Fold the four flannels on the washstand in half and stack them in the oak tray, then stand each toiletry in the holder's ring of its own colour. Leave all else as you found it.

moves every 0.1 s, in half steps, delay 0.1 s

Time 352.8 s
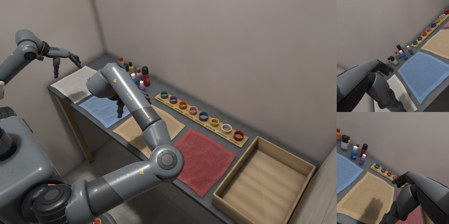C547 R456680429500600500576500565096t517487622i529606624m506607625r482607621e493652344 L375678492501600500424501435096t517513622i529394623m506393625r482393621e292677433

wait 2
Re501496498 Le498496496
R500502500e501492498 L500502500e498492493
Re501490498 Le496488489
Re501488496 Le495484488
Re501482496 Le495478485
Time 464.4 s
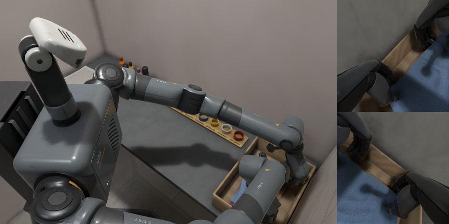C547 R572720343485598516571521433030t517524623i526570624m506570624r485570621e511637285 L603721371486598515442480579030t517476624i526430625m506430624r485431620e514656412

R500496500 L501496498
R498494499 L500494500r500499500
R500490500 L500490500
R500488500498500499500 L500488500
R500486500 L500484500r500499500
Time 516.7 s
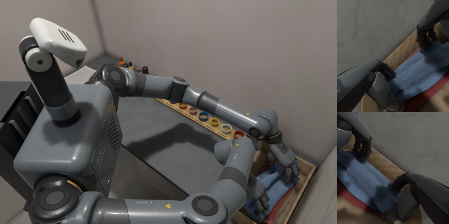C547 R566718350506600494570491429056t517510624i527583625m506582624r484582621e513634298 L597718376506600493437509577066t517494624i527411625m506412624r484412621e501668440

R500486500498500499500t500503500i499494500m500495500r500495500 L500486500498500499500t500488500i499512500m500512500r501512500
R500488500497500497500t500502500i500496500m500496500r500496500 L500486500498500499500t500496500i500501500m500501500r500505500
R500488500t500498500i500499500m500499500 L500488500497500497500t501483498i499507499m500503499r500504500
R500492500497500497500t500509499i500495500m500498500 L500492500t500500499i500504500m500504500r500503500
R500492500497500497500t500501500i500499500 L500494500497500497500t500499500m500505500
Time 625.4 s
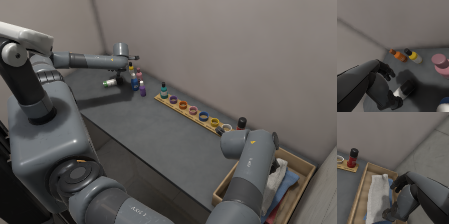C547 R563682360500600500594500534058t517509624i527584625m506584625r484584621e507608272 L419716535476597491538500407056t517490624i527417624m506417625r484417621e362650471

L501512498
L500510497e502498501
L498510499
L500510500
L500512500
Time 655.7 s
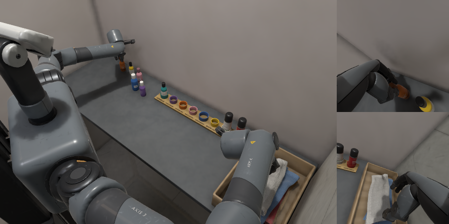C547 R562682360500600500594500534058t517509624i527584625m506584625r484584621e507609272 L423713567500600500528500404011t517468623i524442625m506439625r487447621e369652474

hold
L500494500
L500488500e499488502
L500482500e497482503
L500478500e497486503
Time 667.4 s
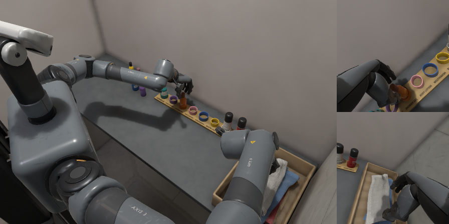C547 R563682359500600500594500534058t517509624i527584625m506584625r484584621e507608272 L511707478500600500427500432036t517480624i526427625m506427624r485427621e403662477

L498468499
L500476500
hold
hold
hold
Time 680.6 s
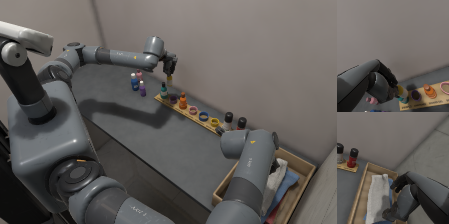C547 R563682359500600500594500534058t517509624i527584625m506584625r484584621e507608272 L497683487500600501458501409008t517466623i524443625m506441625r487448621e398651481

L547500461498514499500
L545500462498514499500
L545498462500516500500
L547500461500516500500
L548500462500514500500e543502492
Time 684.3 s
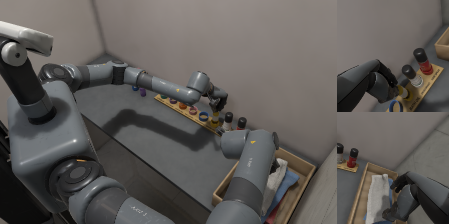C547 R563682359500600500594500534058t517509624i527584625m506584625r484584621e507608272 L547704448500600501417501444008t517467623i524443625m506442625r487448621e440662463

L500506500
L500508500
L500510500
L500510500
L500510500
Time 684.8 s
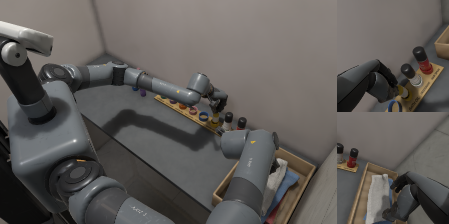C547 R563682359500600500594500534058t517509624i527584625m506584625r484584621e507608272 L547706448501600501417501444008t517467623i524443625m506441625r487448621e440663463

L498510499
L498512499
L500512500
L500510500
L500510500
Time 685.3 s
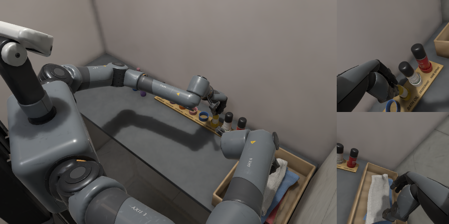C547 R563682359500600500594500534058t517509624i527584625m506584625r484584621e507608272 L547709448500600500417501444008t517467623i524443625m506441625r487448621e439664462

L500510500
L500508500
L499506502
L499504502
L500502500
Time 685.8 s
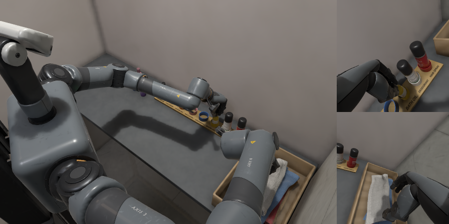C547 R563682359500600500594500534058t517509624i527584625m506584625r484584621e507608272 L547712448500600501417501444008t517467623i524443625m506441625r487448621e439665462

L500502500
hold
L498502499
hold
L500504500
hold
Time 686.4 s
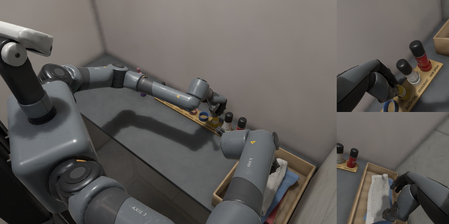C547 R562682359500600500594500534058t517509624i527584625m506584625r484584621e507608272 L547712448501600501417501444008t517466623i524443625m506441625r487448621e439665461

L500500500
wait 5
Lt501490497i500505498
Lt500496499i500502499m500502499
Lt500501500i500499500m500499500
Lt500501500i500499500r500498500
Lt500502500i500498500m500498500r500497500
Lt500502500i500498500m500497500r500496500
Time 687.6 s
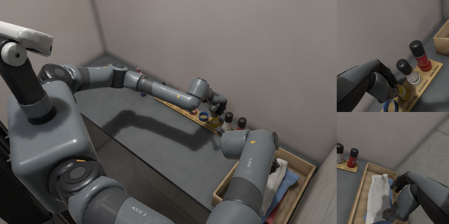C547 R563682359500600500594500534058t517509624i527584625m506584625r484584621e507608272 L547712448500600501417501444012t517468624i525441625m506440625r487447621e439665461

Lt500505500i501494500m500494500r499494500
Lt500510500i501489500m500489500r499486500
Li501489500r499488500
Lr499490500
Lt500502500r499493500
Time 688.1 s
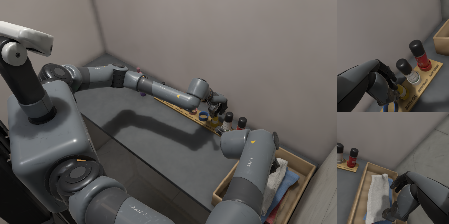C547 R563682359500600500594500534058t517509624i527584625m506584625r484584621e507608272 L547712448500600501417501444032t516478624i526430625m506429625r486434621e439665461

hold
hold
hold
hold
L500492500
L499482502
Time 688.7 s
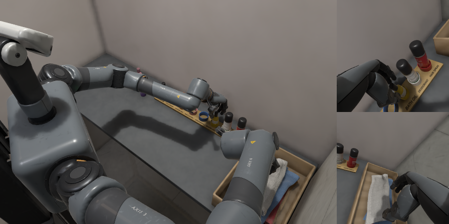C547 R563682359500600500594500534058t517509624i527584625m506584625r484584621e507608272 L547712448500600500417501444034t516479624i526428625m506428625r485428621e439665461

L499472502
L498466499
L501460498
L500460500
L500474500
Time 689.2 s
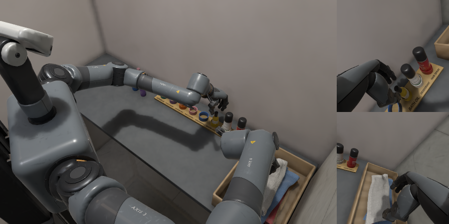C547 R563682359500600500594500534058t517509624i527584625m506584625r484584621e507608272 L547703448501600501417501444034t516479624i526428625m506428625r485428621e440662463

hold
hold
L500500500
Lt500501500i500499500m500499500r500499500
L496494502t500505500i501494500m500494500r499494500
L493488505
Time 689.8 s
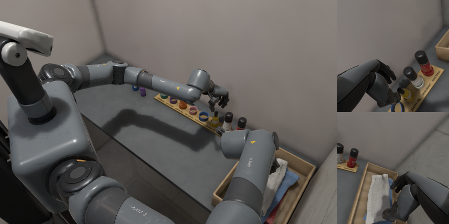C547 R563682359500600500594500534058t517509624i527584625m506584625r484584621e507608272 L547701448500600501417501444037t516480624i526427625m506426625r485426621e440662463

L491482508499500502500
L488478508i500499500r500499500
L482474511
L480476514500498500500
L476480519
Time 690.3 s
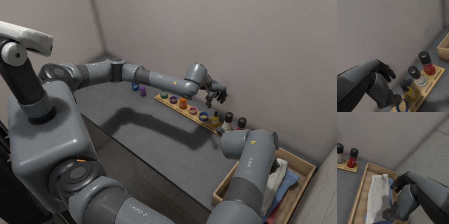C547 R563682359500600500594500534058t517509624i527584625m506584625r484584621e507608272 L543695451500600500417500444045t516484624i526423625m506422625r485422621e437660466

L470490519499498502500
L465496526499496502500e468492522
L460496529500496500500
L454496532
L452496535500496500500
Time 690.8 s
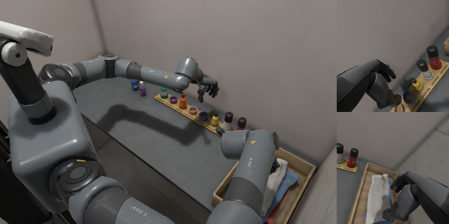C547 R563682359500600500594500534058t517509624i527584625m506584625r484584621e507608272 L532693458500600500419500441045t516484624i526423625m506422625r485422621e427659472

L450496537
L449496538500496503500
L448496540500496503500
L446498538500496500500
L445500540500496500500
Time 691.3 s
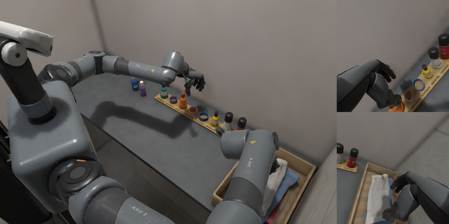C547 R563682359500600500594500534058t517509624i527584625m506584625r484584621e507608272 L519692468500600500421500439045t516484624i526423625m506422625r485422621e412658477

L444498541500496500500e439478516
L445498540500496500500e440470515
L445498540e438472511
L445498540500496500500
L445500540
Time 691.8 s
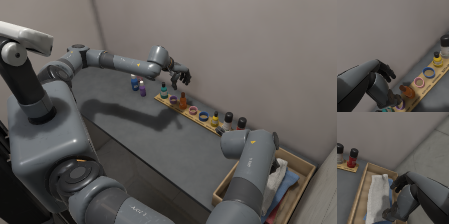C547 R563682359500600500594500534058t517509624i527584625m506584625r484584621e507608272 L503692480500600500424500436045t516484624i526423625m506422625r485422621e395651480

L446500538499496502500
L446500538
L446500536500496500500
L446500536502496501500
L445500534502496501500
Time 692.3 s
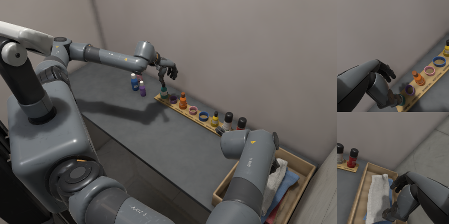C547 R563682360500600500594500534058t517509624i527584625m506584625r484584621e507608272 L489692489500600500425500433045t516484624i526423625m506422625r485422621e380641480

L443500536500496500500e449424488
L440500536500496500500
L440498536500496500500
L445500534500496500500
L448502530e528342455
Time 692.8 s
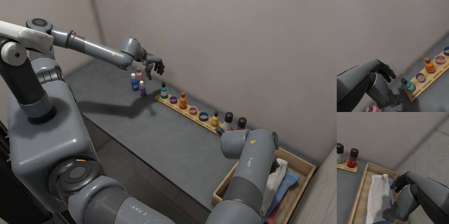C547 R562682360500600500594500534058t517509624i527584625m506584625r484584621e507608272 L474692499500600500428500430045t516484624i526423625m506422625r485422621e371612474

L448502530499498502500
L446498536500496500500
L445502537500496500500
L445502537500496500500
L450502537500496500500
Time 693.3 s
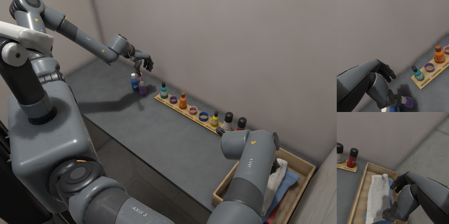C547 R562682360500600500594500534058t517509624i527584625m506584625r484584621e507608272 L458692509500600500430500428045t516484624i526423625m506422625r485422621e374591465

L457504535500496500500
L464504533502496501500
L470504529
L474508528500498500500
L478514523
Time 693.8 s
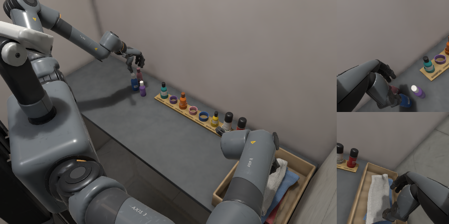C547 R563682359500600500594500534058t517509624i527584625m506584625r484584621e507608272 L449694517500600500432500426045t516484624i526423625m506422625r485422621e372590463

L482518519499498502500
L486520517
L490518512
L492514509
L496508505
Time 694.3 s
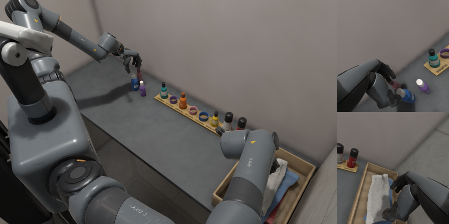C547 R563682360500600500594500534058t517509624i527584625m506584625r484584621e507608272 L446698520499600499433499426045t516484624i526423625m506422625r485422621e371594465

hold
hold
L496504499m500501500
L494508498501498498500
L493512499
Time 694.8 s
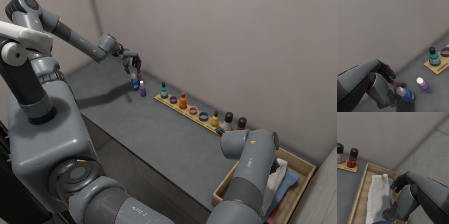C547 R563682359500600500594500534058t517509624i527584625m506584625r484584621e507608272 L445700520500600500433500425045t516484624i526423625m506423625r485422621e370595466

L493516499501500498500
L496518499
L500520497
L500522497
L500520500
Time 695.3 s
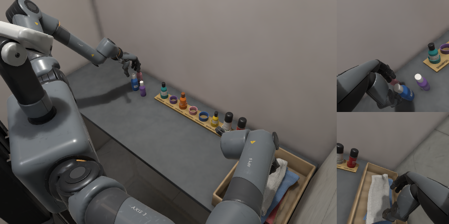C547 R563682360500600500594500534058t517509624i527584625m506584625r484584621e507608272 L444705520500600501433501425045t516484624i526423625m506423625r485422621e369599468

L500522500
L500520500
L500518500
L499512502
L500506500
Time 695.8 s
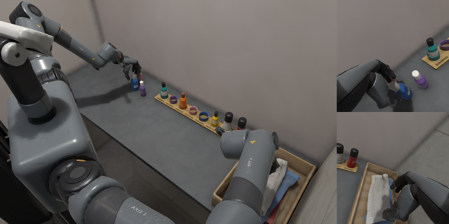C547 R563682360500600500594500534058t517509624i527584625m506584625r484584621e507608272 L444710520500600500433500426045t516484624i526423625m506423625r485422621e368603470

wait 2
Lt501497500i500503500m500503500r500503500
Lt501496500i500502500m500502500
Lt501492499i500504499m500503499r500503500
Lt500499500i500501500
Lt500496499i500503499m500503499r501506500
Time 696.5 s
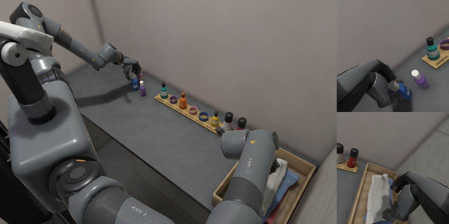C547 R563682360500600500594500534058t517509624i527584625m506584625r484584621e507608272 L444710520500600500433500425036t517478623i526426624m506426624r485425621e368604470

Lt499500500i500501500m500502500r500503500
Lt500497500i500504500m500504500r500506500
Lt500497501m500504501r500506500
Li500503500m500504500
Lt500496500i500504500m500504500r501506500
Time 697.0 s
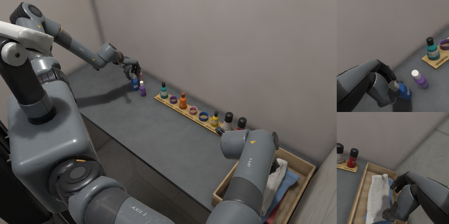C547 R563682360500600500594500534058t517509624i527584625m506584625r484584621e507608272 L444710520500600500433500425029t517476624i526429624m506430625r486433621e368604470

Lt500495500m500505500r501506500
Li500503500r501506500
Lt500496500i500504500m500505500r501506500
Lt500495500m500505500r501506500
Lt500495500i500504500m500505500r501506500
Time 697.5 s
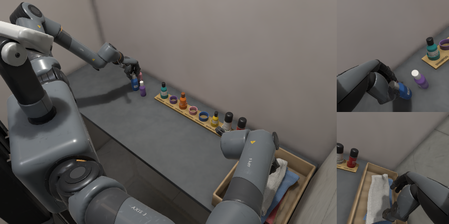C547 R563682360500600500594500534058t517509624i527584625m506584625r484584621e507608272 L444710520500600500433500425018t517470624i525434624m506437625r486442621e368604470

Lt500499500i500499500m500501500
Lt500495498i500502499m500501499r500497499
Lt501489496i500504498m500503498
Lt501486496i499507498m500504498
Lt501488496
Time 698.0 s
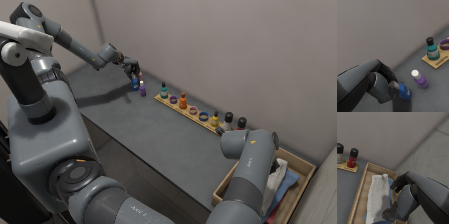C547 R563682360500600500594500534058t517509624i527584625m506584625r484584621e507608272 L444710520500600500433500425015t517468623i525435624m506437625r486443620e368604470

Lm500505498
Lt501493498i500504499m500504498
hold
hold
hold
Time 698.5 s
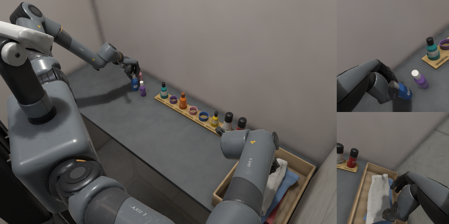C547 R563682360500600500594500534058t517509624i527584625m506584625r484584621e507608272 L444710520500600500433500425015t517468623i525435624m506438624r486442620e368604470

hold
Le490508499
hold
hold
L498496499
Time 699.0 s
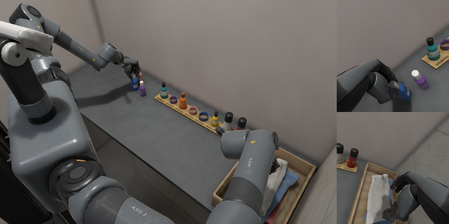C547 R562682360500600500594500534058t517509624i527584625m506584625r484584621e507608272 L444710520500600501433501425015t517468623i525435624m506438624r486442620e367605470

L500490500
L500484500
L498482499
L498478499
L500476500t501491498i500505499m500504499e495488490
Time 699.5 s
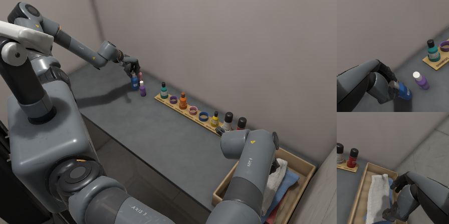C547 R563682360500600500594500534058t517509624i527584625m506584625r484584621e507608272 L444706520500600500433501425015t517468623i525435624m506438624r486442620e367602468

L500472500t502490497i500506499e492486488
L501468498t502488497
L498464499499500502500m500505498
L498462499i499507498
L498458499m500506498
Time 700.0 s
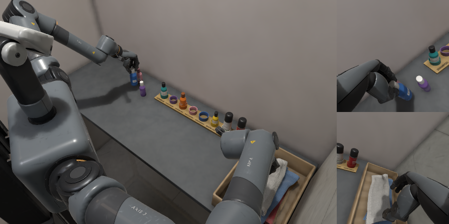C547 R562682360500600500594500534058t517509624i527584625m506584625r484584621e507608272 L444698520500600500433500425015t517467623i525435625m506437625r486442620e366596464

L501454496
L502448491
L505444485
L508446481
L511452478
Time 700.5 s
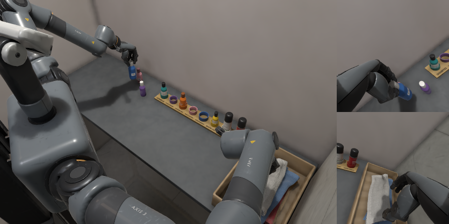C547 R562682360500600500594500534058t517509624i527584625m506584625r484584621e507608272 L445685518500600500433500425014t517468623i525436624m506438625r486442620e367586456

L514470478
L515484479500502500500
L521492476
L525494474500502500500
L530496471500504500500
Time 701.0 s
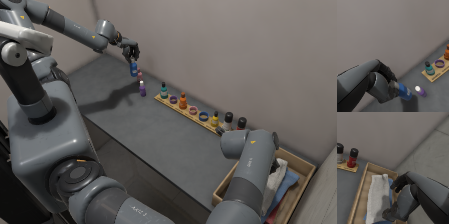C547 R562682360500600500594500534058t517509624i527584625m506584625r484584621e507608272 L450679512500600500433500426014t517468623i525436624m506438625r486442620e368583454

L533494468
L537496463498502499500
L540496463498502499500
L541496461500502500500
L542498460500504500500
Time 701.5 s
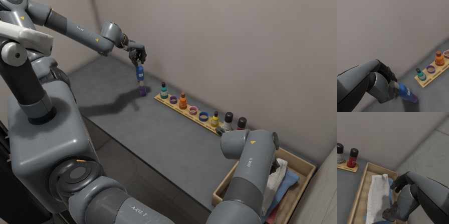C547 R563682359500600500594500534058t517509624i527584625m506584625r484584621e507608272 L459678502500600500431500428014t517468623i525436624m506438625r486442620e368587458

L545498459e510518525
L546496458500502500500e514522527
L546496458500502500500
L545498459
L545498462500504500500
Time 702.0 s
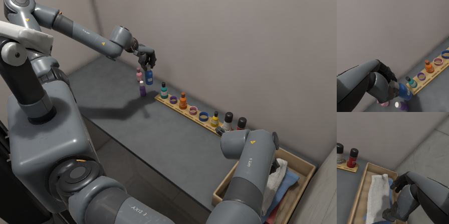C547 R563682359500600500594500534058t517509624i527584625m506584625r484584621e507608272 L472677491500600500429500430014t517468623i525436624m506438625r486442620e371596466

L544498464
L543500465
L542500470500502497500
L543498474
L543498474500502500500
